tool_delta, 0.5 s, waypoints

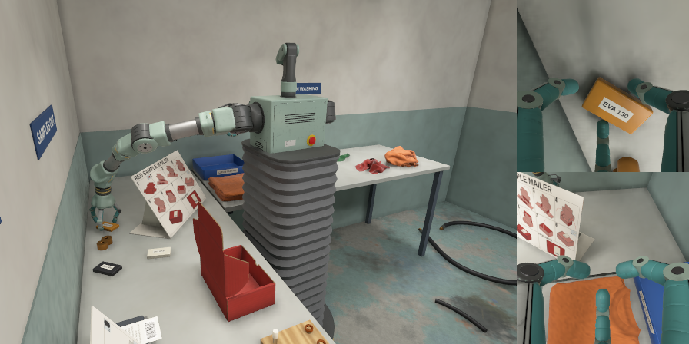R -185 359 1713, -76 61 -22, 3 38 93, 35, tips 0 -25 132, 22 13 133, -22 12 132. L -676 679 1239, -15 99 5, 75 8 66, 69, tips 0 43 146, 36 -21 146, -36 -21 146. Base. Camera 701, 0 33 94, 100 -2 0

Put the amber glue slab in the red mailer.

R500500500500500500501t500500500i499499500m500500500 L498501500500500500498t500498500i499501500m500500501 B500500500
